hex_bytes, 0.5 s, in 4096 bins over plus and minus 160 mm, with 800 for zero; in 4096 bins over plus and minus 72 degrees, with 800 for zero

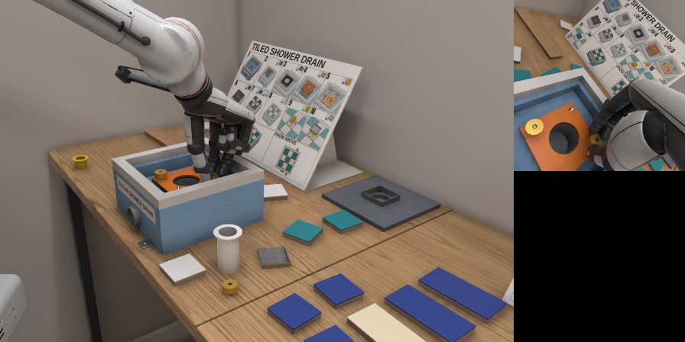R -85 393 870, -1 100 0, 47 0 88, 14, tips 20 49 176, 33 84 178, 10 85 178, -14 60 80, -31 59 73. Base. Camera 492, 0 41 91, 100 -1 0

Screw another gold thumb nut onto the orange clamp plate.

80D7F98087FB801A09FFF8008008008008008008008008007FB8137F5800800800800800800
